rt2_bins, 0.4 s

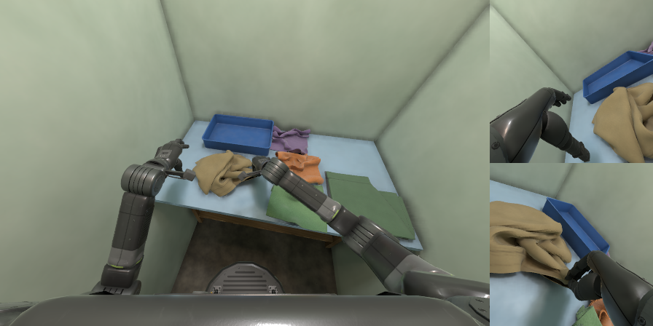R 501 -51 70, 12 3 -99, 97 22 12, 0, tips 11 50 120, 21 53 125, 4 58 127, -12 50 122, -28 51 109. L 467 229 203, 42 0 -91, -91 0 -42, 96, tips 15 12 123, 21 -106 124, 4 -106 125, -13 -107 122, -28 -104 102. Base. Head 0 50. Camera 69 0 666, 64 0 -77, 0 -100 0

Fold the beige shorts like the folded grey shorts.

0 126 125 128 128 128 132 255 128 128 128 128 128 128 128 128 128 128 128 128 128 128 128 128 128 128 128 128 128 0 128 128 128 128 128 128 128 128 128 128 128 128 128 128 128 128 128 128 128 128
